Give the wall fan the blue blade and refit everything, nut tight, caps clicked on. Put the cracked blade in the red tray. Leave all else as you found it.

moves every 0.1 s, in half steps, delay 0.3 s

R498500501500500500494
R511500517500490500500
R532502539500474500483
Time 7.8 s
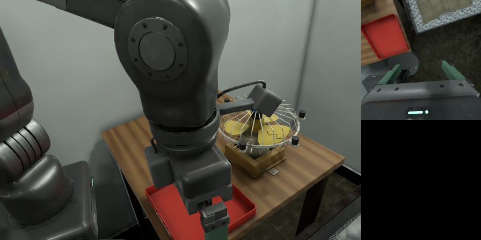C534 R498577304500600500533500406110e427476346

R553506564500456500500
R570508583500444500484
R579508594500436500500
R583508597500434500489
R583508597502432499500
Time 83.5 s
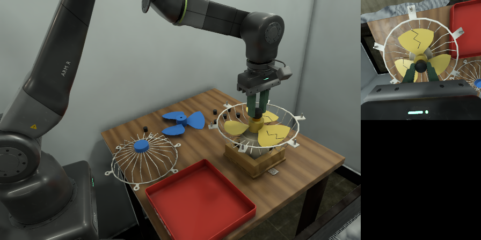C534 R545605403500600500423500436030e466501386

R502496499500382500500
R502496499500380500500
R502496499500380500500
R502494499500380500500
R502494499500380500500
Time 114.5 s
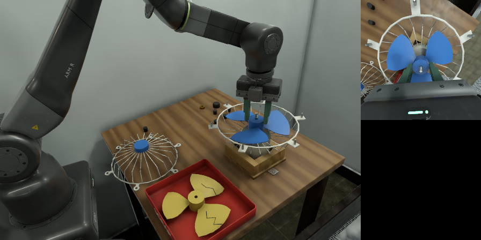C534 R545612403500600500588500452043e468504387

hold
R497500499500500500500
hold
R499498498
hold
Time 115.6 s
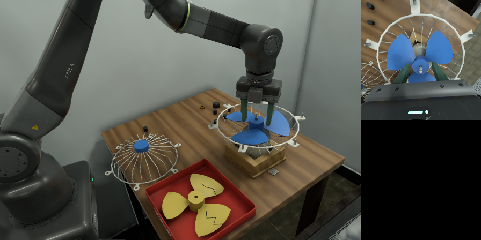C534 R545611403500600500588500452059e467503387

R473480565
R459504592
R454522606
R452528607
R454532606501500502495
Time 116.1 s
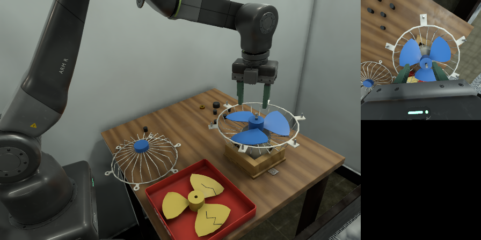C534 R541601414500600500588500452059e461500391

R454534606501500502493
R455536605
R455536605502500499500
R455536605
R454538603502500499496
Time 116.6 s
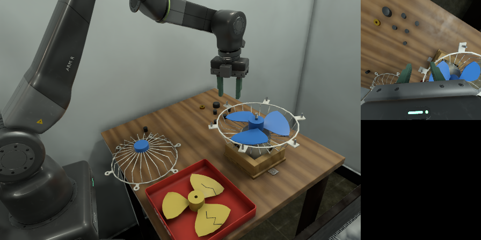C534 R528610443500600499588500452049e457505407

R456542602
R456548599
R460558594
R464564585501500502497
R472570560
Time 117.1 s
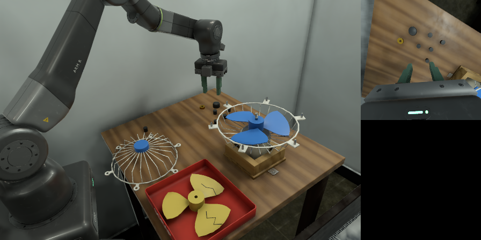C534 R515622475500600500588500452045e453517424

R482570535502500499500
R493552514
R498530504
R501512497
hold
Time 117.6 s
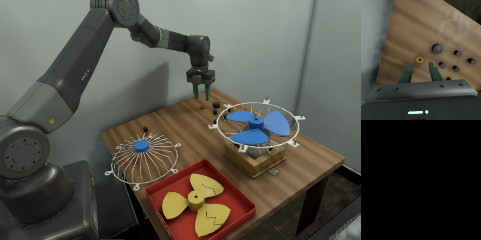C534 R509640490500600499588500452042e453531436

hold
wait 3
R500496496
hold
hold
hold
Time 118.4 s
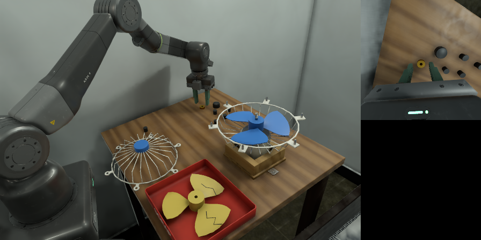C534 R509642490500600500588500452042e453532436

R499510498
R499522498
R499522498
R499514498
R501506497
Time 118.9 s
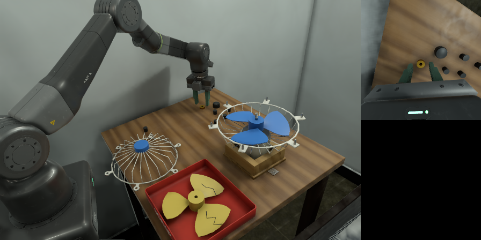C534 R509645490500600500588500452042e453534437

hold
hold
R499498498500500500479
hold
hold
hold
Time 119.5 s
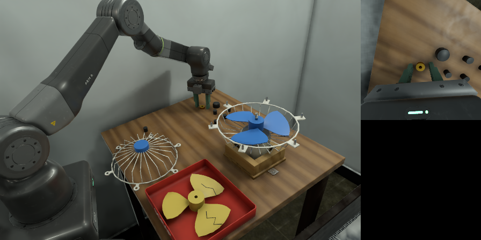C534 R510647490500600500588500452042e454535437

hold
hold
R500470493500500500497
R505440482500498500500
R516422454500496500500
R529422427500494500500
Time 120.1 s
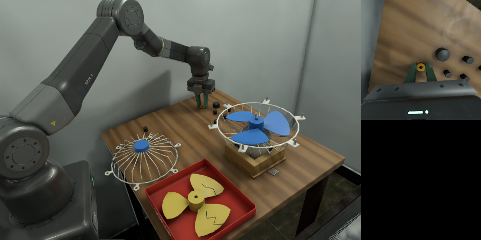C534 R510645489500600500588500452023e454534437

R538424407500494500500
R539430401500492500500
R540434399500492500500
R541438398500492500500
R541440398500492500500
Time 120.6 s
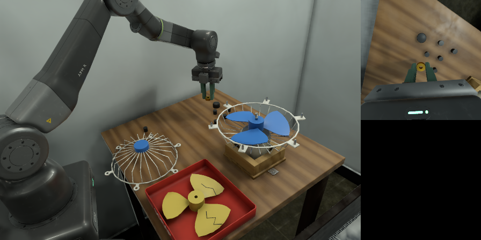C534 R519623467500600500591500458023e455516422

R540440396498492501500
R542438395498492501500
R542440395500492500500
R543442397500492500500
R542444395499492498500
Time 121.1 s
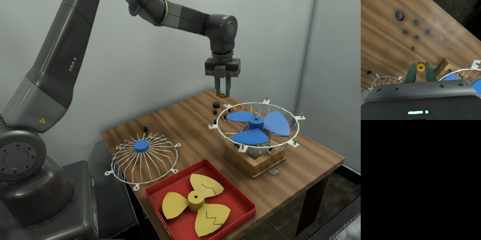C534 R529608442500600500593500464023e458504404

R544450394499492498500
R544460394500492500500
R538490407498494501500
R528518428498496501490
R513536461500496500490
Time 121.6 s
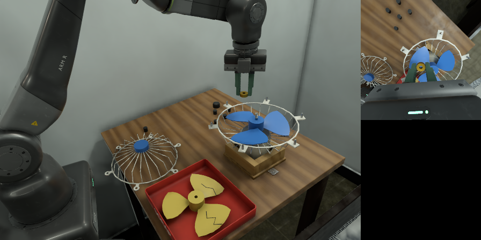C534 R542594411500600501596500472023e460498389

R503536486499498498490
R499522498
hold
hold
hold
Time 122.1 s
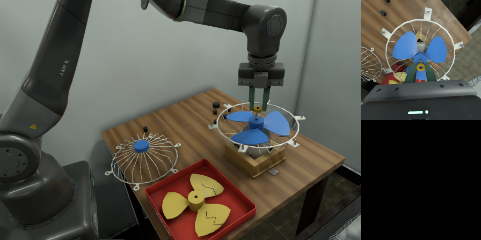C534 R545602403500600500597500474022e465500386

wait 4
R497500499
hold
hold
R498498501
hold
R497500499
R497508499
R497516499
R497520499
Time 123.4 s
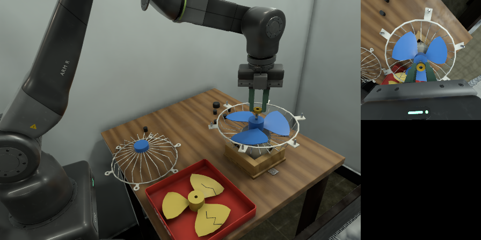C534 R545602403500600500597500474022e465500386

R497520499
R497520499
R499518498
R499510498
hold
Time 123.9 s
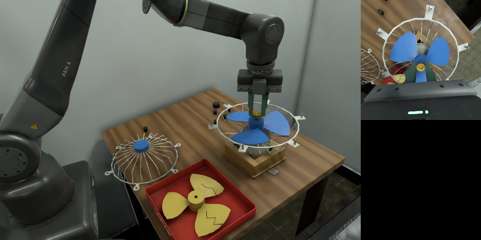C534 R545607404500600500597500474022e467502387

hold
R497500499500500500520
hold
hold
hold
hold
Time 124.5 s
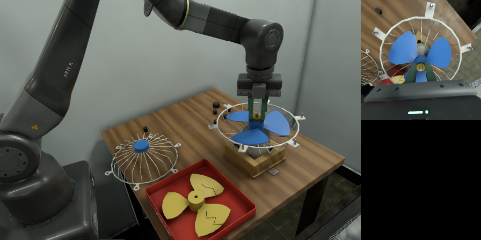C534 R545609404500600500597500474022e467503387

hold
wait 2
R499472498
R498448504
R492452531500494500500
R483474563500488500500
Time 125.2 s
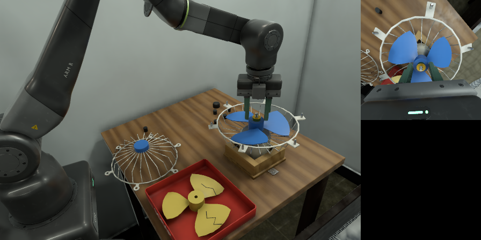C534 R545607404500600500597500474042e466502386

R477498593500484500500
R473514610500480500503
R470526616500478500500
R470530616502478499500
R471534614502480499500
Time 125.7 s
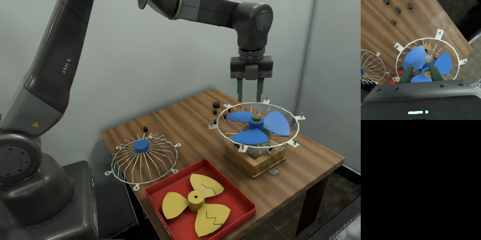C534 R541602423500600499599500486042e462502395

R472534613500480500500
R472536613501478502500
R472536613503478501500
R471540611502480499500
R472546608502480499503
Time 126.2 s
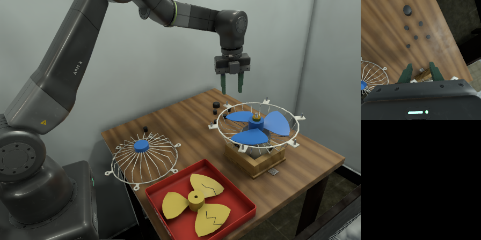C534 R533613458500600500600500508045e461513412

R473556603500482500500
R477564593500484500500
R482570568502486499500
R488570541503492501500
R495554518503496501500
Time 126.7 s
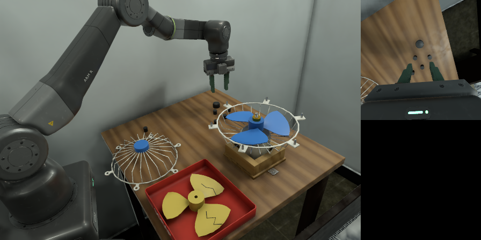C534 R526628486500600499597500525048e460531430

R498532504
R499512498
hold
hold
hold
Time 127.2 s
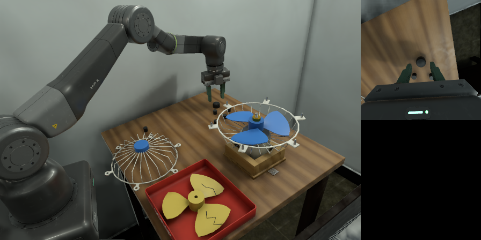C534 R525639490500600500596500528048e461541435

hold
hold
R500496496
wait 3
R499518498
R499536498
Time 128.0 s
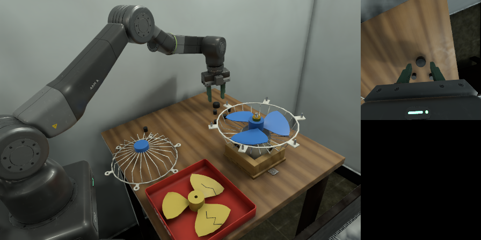C534 R525639490500600500596500528048e461540435

R499536498
R499522498
R499510498
hold
hold
R498496497500500500479
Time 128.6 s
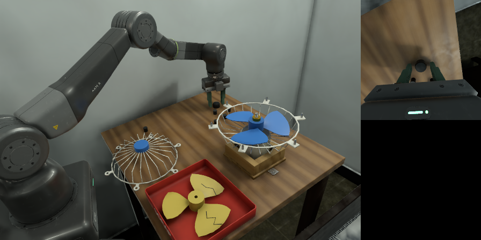C534 R525646490500600500596500528048e462545436

hold
hold
hold
hold
hold
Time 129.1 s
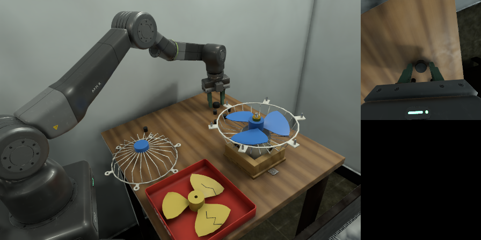C534 R525646490500600500596500528030e462545436

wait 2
R500470496
R502442489500496500500
R508420464500488500500
R513414435500478500500
R519418414500472500500
R520428404500468500500
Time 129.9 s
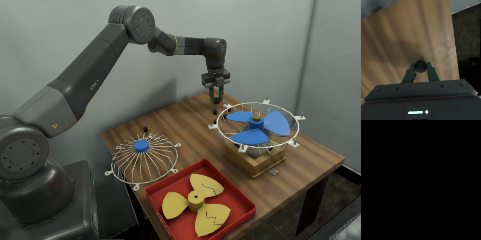C534 R526636486500600500595500532030e461537433

R523438398500464500500
R523442395500464500500
R525446394498464501500
R524448392497462499500
R524450392499462498500
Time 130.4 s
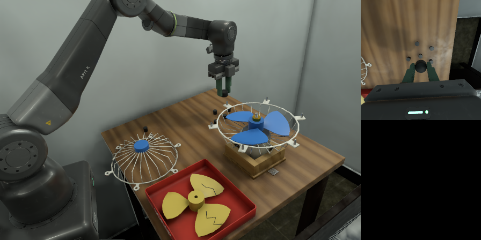C534 R532616458500600501579500562030e461516416

R524450392500462500500
R524452392500462500500
R524452392500462500500
R524456390500462500500
R523464391498462501500
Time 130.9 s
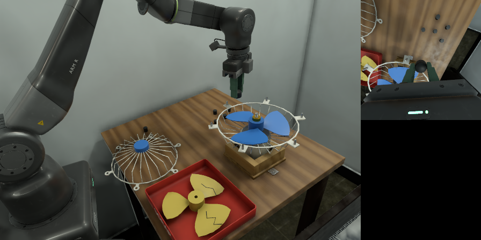C534 R539603429500600501551499586030e462504399

R520480404498466501500
R516498425499474498490
R510518456499486498500
R502528485500494500500
R499520498
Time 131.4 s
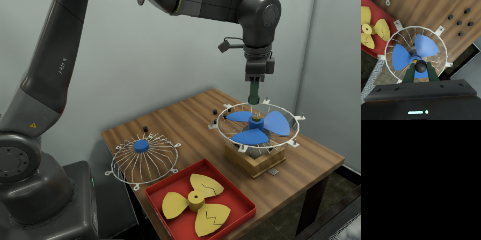C534 R544597405500600500525500597030e463499386

R498506501
hold
hold
hold
hold
hold
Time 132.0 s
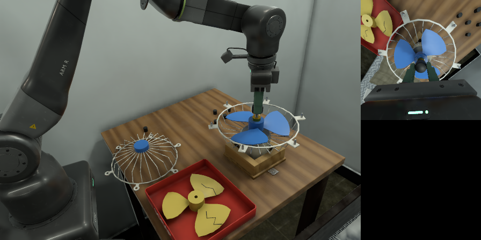C534 R545601403500600500523500597030e464500385

hold
R498500501
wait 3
R497506499
R497512499
R497516499
R499514498
R499508498
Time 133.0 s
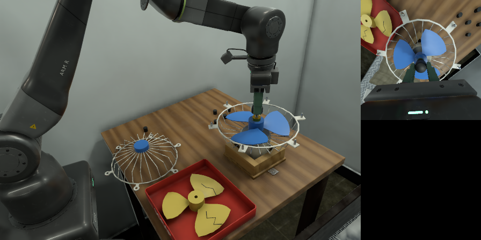C534 R545603403500600500523500597030e465500386

hold
hold
R497500499500544500500
R497502499500588500500
R497502499500606500500
R497502499500614500500
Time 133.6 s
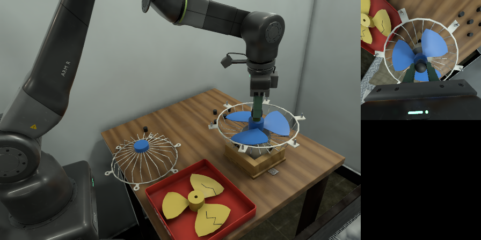C534 R545605403500600500535500594030e466501386

R497502499500618500500
R497502499500618500500
R497502499500618500500
R497500499500620500500
R497500499500620500500
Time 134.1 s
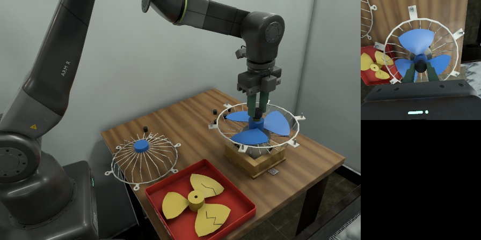C534 R545605403500600500597500526030e466501386

R497500499500618500500
R497500499500618500500
R497500499500618500500
R497500499500618500500
R497500499500618500500
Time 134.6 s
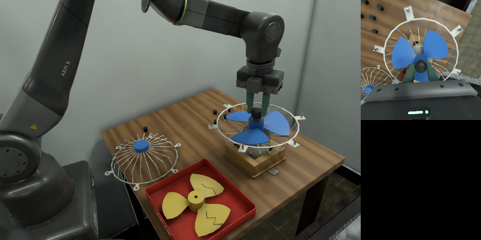C534 R545605403500600500566500424030e465501386

R497500499500618500500
R497500499500618500500
R497500499500618500500
R497500499500618500500
R497500499500618500500
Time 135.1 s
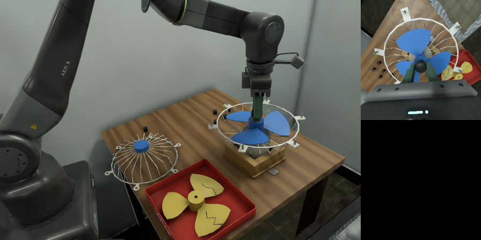C534 R545605403500600500461500408030e465501386

R497500499500618500500
R497500499500618500500
R497500499500616500500
R497500499500608500500
R497500499500594500500
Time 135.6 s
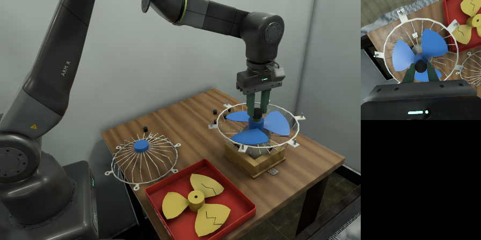C534 R545605403500600500400500505030e466501386

R497500499500556500500
R497500499500520500500
hold
hold
R497500499500500500510
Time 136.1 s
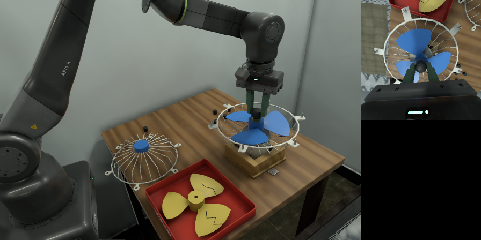C534 R545605403500600500424500566030e466501386

hold
hold
hold
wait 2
R500498500500492500500
R500498500500456500500
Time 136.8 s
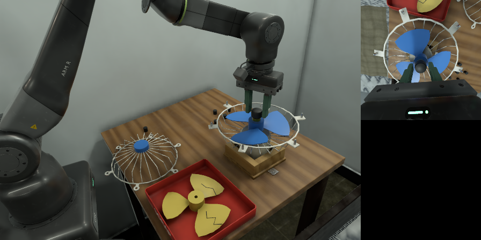C534 R545605403500600500425500566040e466501386

R499498498500418500500
R497498499502396499500
R497498499502386499500
R499498498500382500500
R499498498500382500500
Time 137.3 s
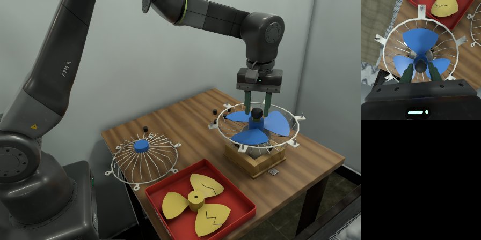C534 R545605403500600500400500508040e466501386

R499498498500382500500
R497498499500382500500
R497498499500382500500
R497498499500382500500
R499498498500382500500
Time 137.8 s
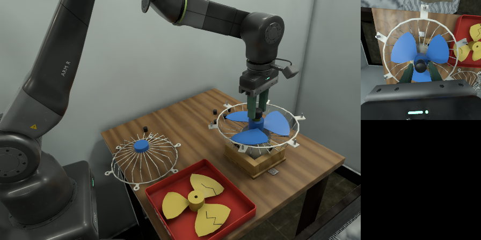C534 R545605403500600500439500420040e465501386

R500498500500382500500
R500500500500382500500
R497500499500382500500
R497498499500382500500
R497498499500382500500
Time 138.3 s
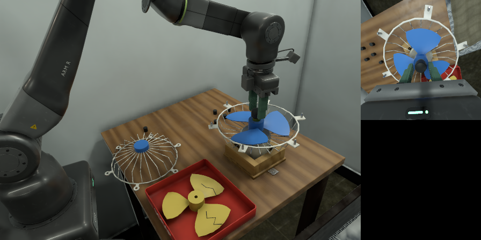C534 R545605403500600500555500416040e466501386

R499498498500382500500
R499498498500382500500
R499498498502382499500
R497498499502382499500
R497498499499382498500
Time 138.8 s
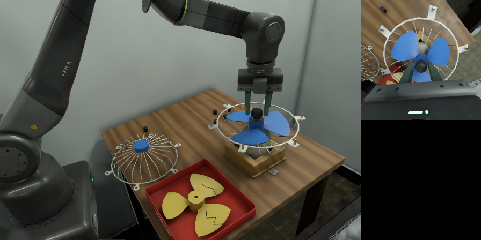C534 R545605403500600500599500512040e466501386

R498498501499384498500
R498498501500392500500
R499498498500408500460
R499500498500444500500
hold
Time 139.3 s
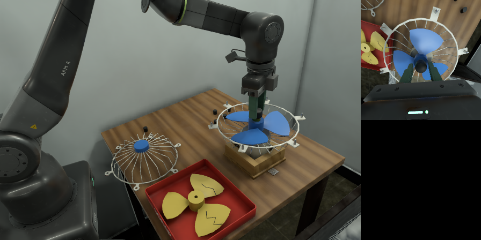C534 R545605403500600500546500589040e465501386

hold
hold
hold
R497498499500542500500
R497498499500586500500
R497498499500608500500
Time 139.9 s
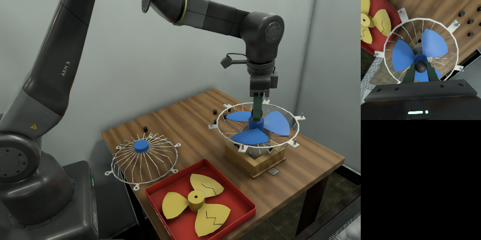C534 R545605403500600500527500596029e466501386

R497498499500614500500
R499498498500618500500
R499500498500618500500
R497500499500618500500
R497500499500618500500
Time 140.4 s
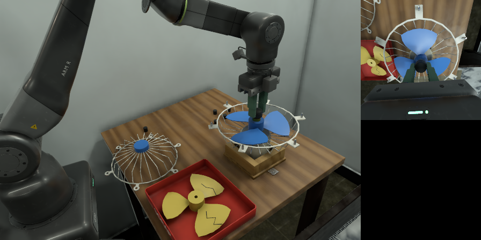C534 R545605403500600500597500526029e466501386

R497500499500618500500
R497500499500618500500
R497500499500618500500
R497500499500618500500
R497500499500618500500
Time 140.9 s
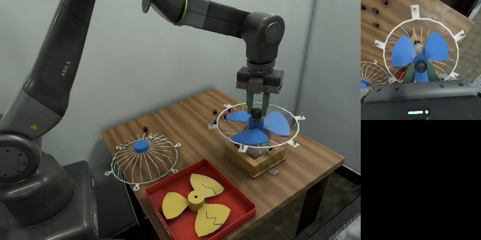C534 R545605403500600500574500432029e466501386

R497500499500618500500
R497500499500618500500
R497500499500618500500
R497500499500618500500
R497500499500618500500
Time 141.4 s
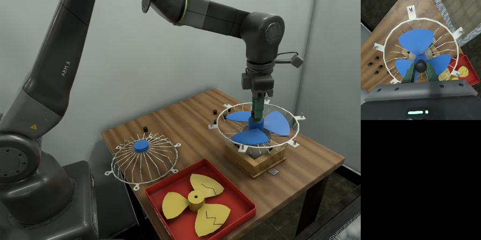C534 R545605403500600500461500408029e466501386

R497500499500618500500
R497500499500618500500
R497500499500620500500
R497500499500618500500
R497500499500608500500
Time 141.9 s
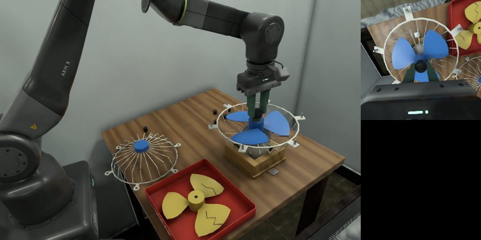C534 R545605403501600500400501494029e465501386

R497500499501592502500
R497500499501556502500
hold
hold
R497500499500500500500
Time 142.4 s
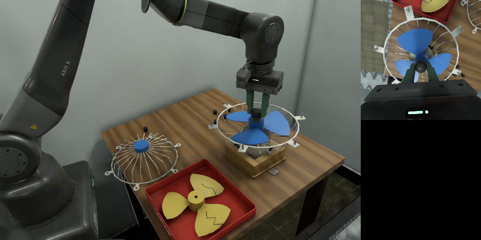C534 R545605403500600500425500566029e465501386

hold
hold
R497500499501500502511
hold
R497500499500500500500
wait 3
R499498498500492500500
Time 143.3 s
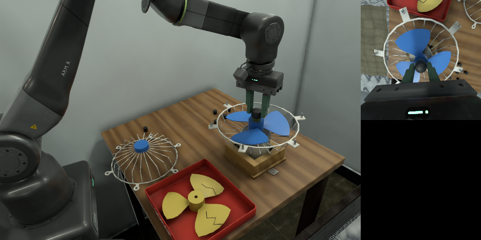C534 R545605403500600500425500566040e466501386

R499498498500458500500
R500498500500418500500
R498498501500394500500
R497498499500386500500
R499498498500384500500
R499498498500382500500
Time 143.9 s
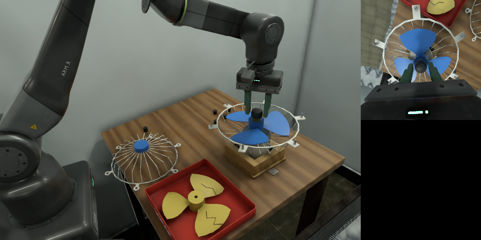C534 R545605403500600500404500529040e466501386

R497500499500382500500
R497498499500382500500
R499498498500382500500
R499498498500382500500
R498498501500382500500
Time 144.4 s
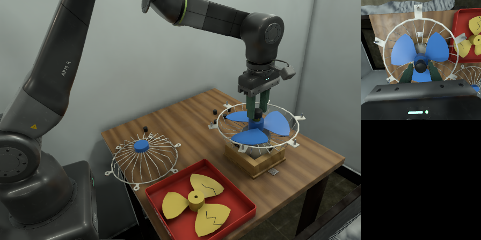C534 R545605403500600500439500420040e466501386

R498498501500382500500
R497498499500382500500
R499498498500382500500
R499498498500382500500
R499500498500382500500
